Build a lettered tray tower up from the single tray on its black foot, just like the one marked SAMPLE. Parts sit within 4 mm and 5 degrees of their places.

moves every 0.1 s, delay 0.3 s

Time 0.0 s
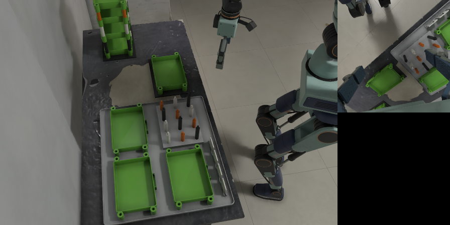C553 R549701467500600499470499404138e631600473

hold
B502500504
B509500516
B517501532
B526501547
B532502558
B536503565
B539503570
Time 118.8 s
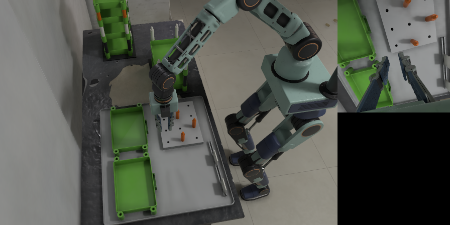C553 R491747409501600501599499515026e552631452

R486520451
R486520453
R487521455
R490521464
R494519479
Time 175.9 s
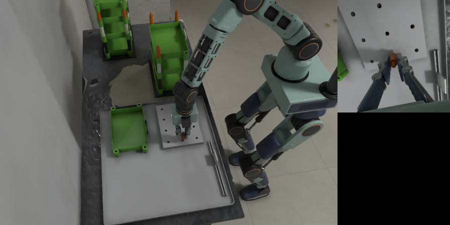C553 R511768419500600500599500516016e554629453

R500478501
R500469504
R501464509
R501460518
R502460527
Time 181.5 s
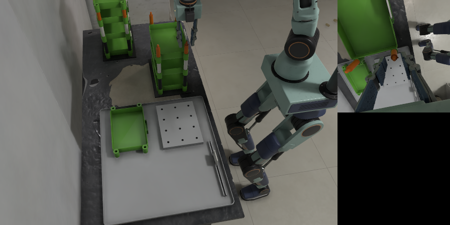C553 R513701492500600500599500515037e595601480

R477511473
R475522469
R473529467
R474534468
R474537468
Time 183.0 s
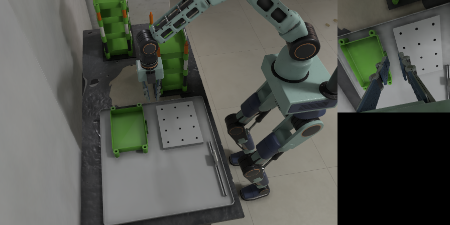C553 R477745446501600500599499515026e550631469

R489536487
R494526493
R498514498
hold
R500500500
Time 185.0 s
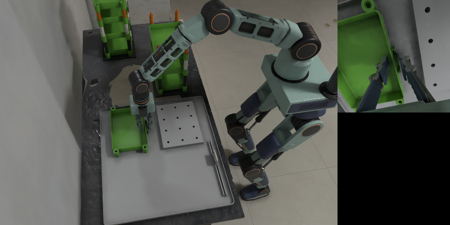C553 R470775437500600500599500516023e537654462

hold
hold
R500497500
R500489500
R500478500
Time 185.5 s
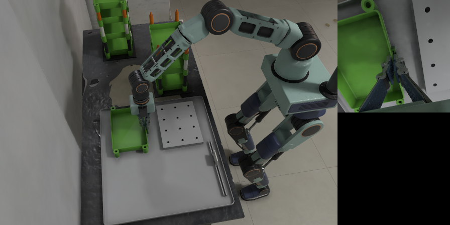C553 R470776437500600500599500516002e537654462

R500467500
R500458501
R501453502
R502451502
R502452503
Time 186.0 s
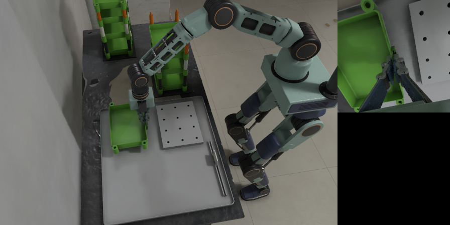C553 R470762437500600500599500516002e540646463

R502452506
R503452508
R505453509
R506453510
R507453513
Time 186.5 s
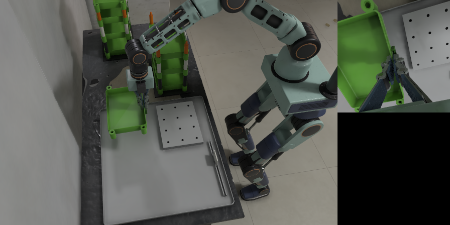C553 R471736440500600500599500516002e548633466

R508454516
R510457518500501500500
R511459522
R513462525
R515466529
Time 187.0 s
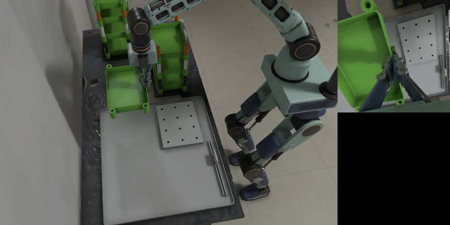C553 R475712448500600500599500516002e558622470

R517471532
R519476536
R520481538
R520487540
R521491542
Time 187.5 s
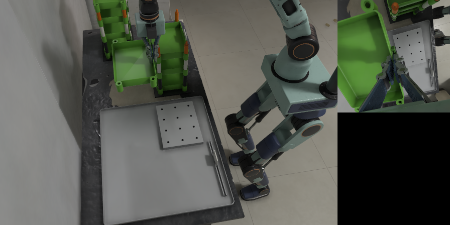C553 R484695464500600499599500516002e570612476

R522495543
R523497543
R522499542
R522499543
R522499542
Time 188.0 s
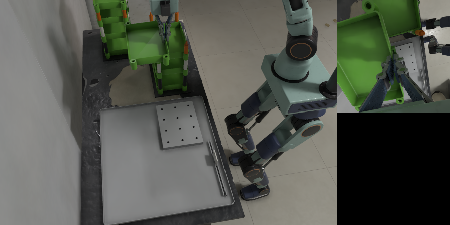C553 R495690486500600499599500516002e582606482

R522499543
R522501542
R521504541
R518507535
R514510527
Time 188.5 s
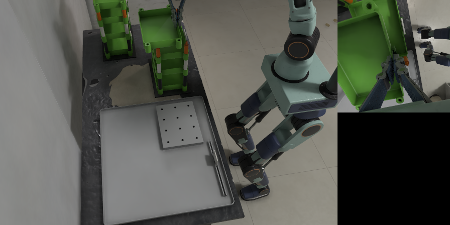C553 R507691510500600500599500516002e590604486

R508511517
R504510507
R501505502
hold
hold
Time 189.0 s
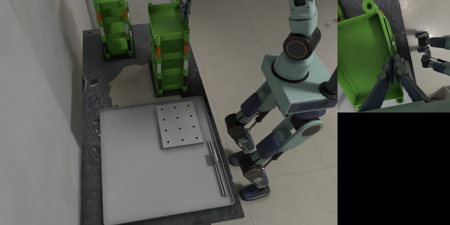C553 R513696523500600500599500516002e592604489

hold
R500498500500500502500
R500498500500500503500
R501501500
R500503500
R499504500
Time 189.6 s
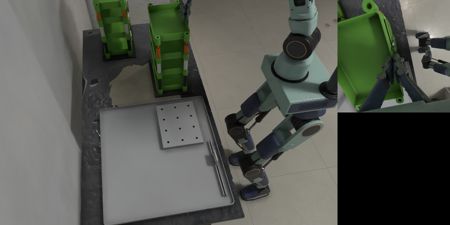C553 R513696523498600500599502516002e593603488

R500504499
R500504499
R500504500
R500504500
R500505500
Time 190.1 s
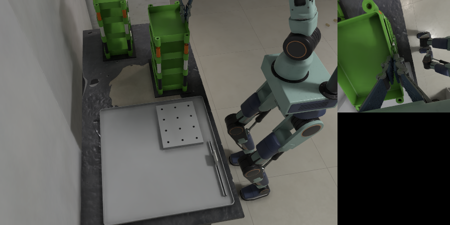C553 R513698523498600500599502516002e592603488

R500505500
R500505500
R500504500
R500503500
R500502500
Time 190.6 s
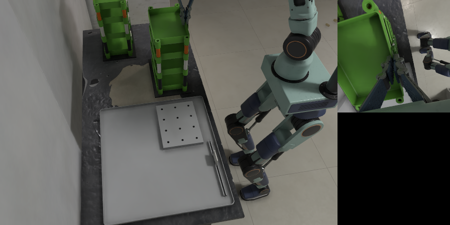C553 R513701523498600500599502516002e592604489

hold
hold
R500500500
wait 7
R500500500500500500520
hold
hold
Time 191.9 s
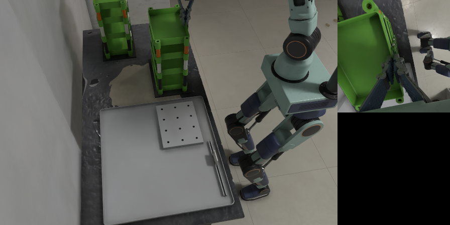C553 R513702523498600500599502516002e591604489

hold
R500499500
R500491500
R500481499
R501472496
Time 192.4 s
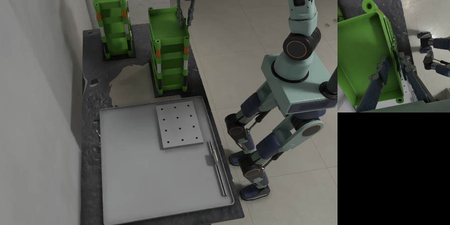C553 R513702523498600500599502516026e592604489

R503468490
R505474480
R507484470
R510495460
R512504452
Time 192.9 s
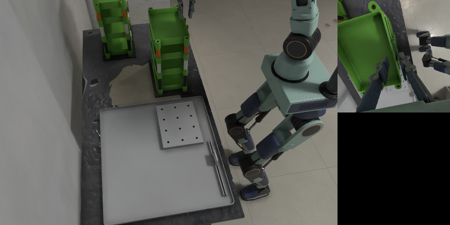C553 R514688518497600500599503516026e596601485

R512511448
R512515449
R512519450
R512520451
R511522450
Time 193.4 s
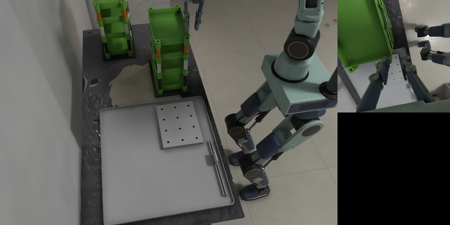C553 R521691493498600500599502516026e606598475

R511523451500499499500
R511524453
R511524453
R511525453
R511526454
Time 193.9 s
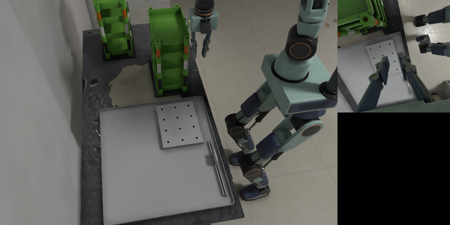C553 R527703466499600501599501516026e609598471

R511527454
R511527453
R510528454
R510529456
R510530456
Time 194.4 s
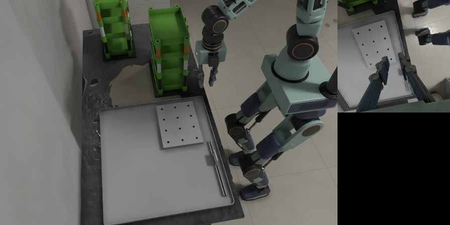C553 R533717440499600501599501516026e602599468

R510531456
R509533457
R509535458
R509538462
R509540465
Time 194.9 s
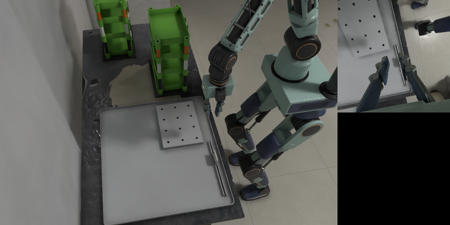C553 R539734416500600501599500516026e585604461

R507542470499500500500
R505543476
R503535486
R502525494
R500513498
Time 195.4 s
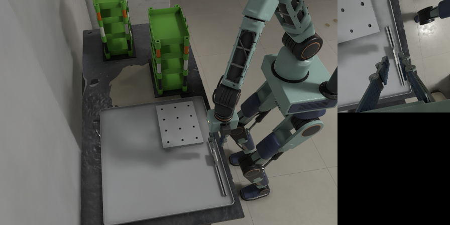C553 R543757398500600501599500516026e569617445

hold
R500500500
hold
hold
R500505500
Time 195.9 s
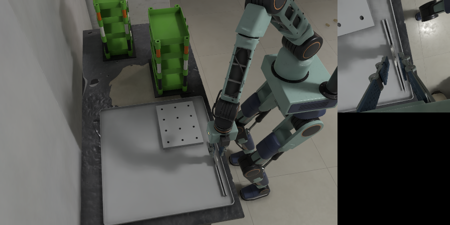C553 R544764397500600500599500516026e566621441

R500512501
R500515500
R500513500
R500507500
hold
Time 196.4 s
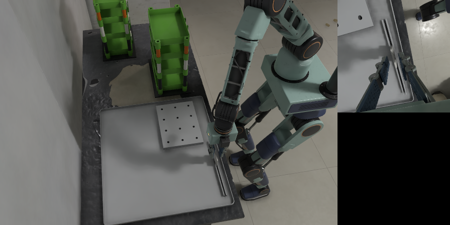C553 R544768397500600500599500516026e565623439

hold
R500500500500500500474
hold
hold
hold
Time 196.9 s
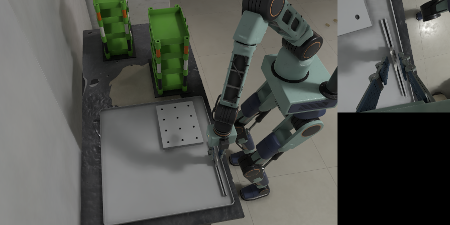C553 R544770397500600500599500516024e564624438

hold
hold
R500499500
R500490500
R500478501
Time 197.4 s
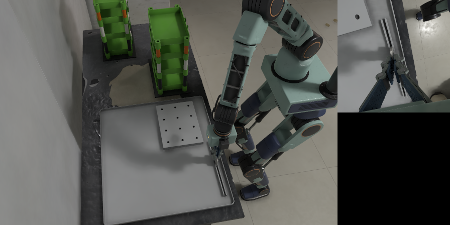C553 R544770397500600500599500516003e564624438

R500465503
R499454507
R497450515
R495452523501500499500
R493454528502501499500
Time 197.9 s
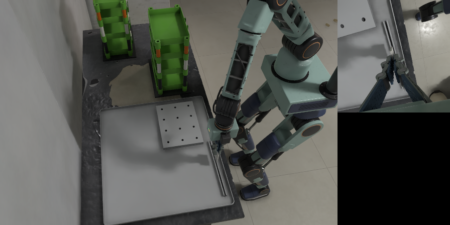C553 R544755398499600500599501516003e571616446

R493456533
R492459537502500500500
R491461540503500500500
R491464541
R490465543502500500500
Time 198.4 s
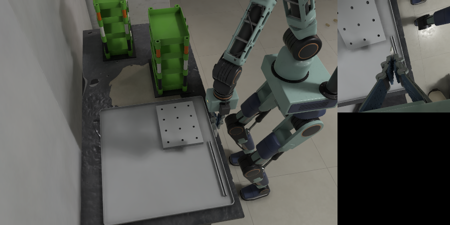C553 R540731414499600501599501516003e587603461

R490467544502500500500
R490468544503500500500
R489470546
R489471546502500500500
R489471547502500500500
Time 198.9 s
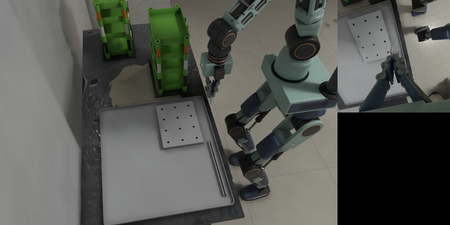C553 R535712437499600505599501516003e605598467

R490472547503500500500
R489473547
R489474548502500500500
R489474549502500500500
R489476548503501500500
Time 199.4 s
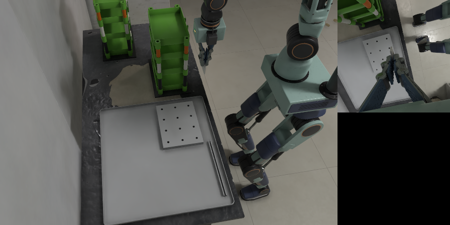C553 R529696463498600508599501516003e612597469

R489477549
R488478549502500500500
R488480550502500500500
R488483551502500500500
R488488551502500500500
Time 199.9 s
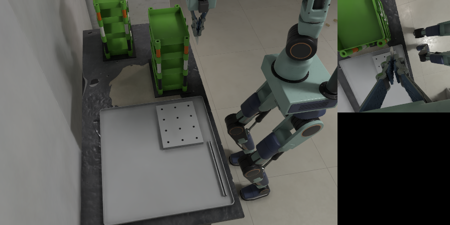C553 R522683489498599510599500516003e610597472

R488494550
R490505542502500501500
R493516531
R496520519
R497521509
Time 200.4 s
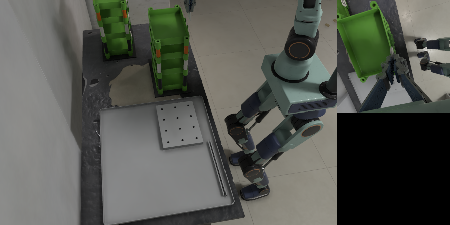C553 R516678516498599512599500516003e600599479

R499514502
hold
hold
hold
hold
